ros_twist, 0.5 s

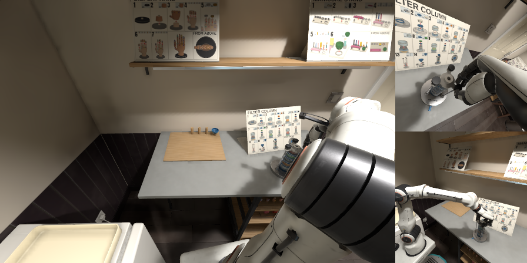R 410 -475 1113, 1 0 -100, 66 -75 0, 18, tips 21 48 176, 34 87 178, 9 88 179, -14 57 93, -30 56 84. Base. Camera 28 140 1553, 81 -14 -57, -17 -99 0

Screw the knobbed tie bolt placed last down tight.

twist: {linear: {x: 0.003, y: 0.001, z: -0.001}, angular: {x: -0.01, y: 0.00, z: -1.04}}
gripper: {position: 0.001}
thumb: {thumb_x: 0.002, thumb_y: 0.013, thumb_z: -0.003}
index: {index_x: 0.000, index_y: -0.007, index_z: -0.002}
middle: {middle_x: -0.002, middle_y: -0.006, middle_z: -0.003}
ring: {ring_x: 0.000, ring_y: 0.002, ring_z: -0.013}
little: {little_x: 0.003, little_y: 0.003, little_z: -0.011}
cmd_vel: {linear: {x: 0.000, y: 0.000}, angular: {z: 0.000}}
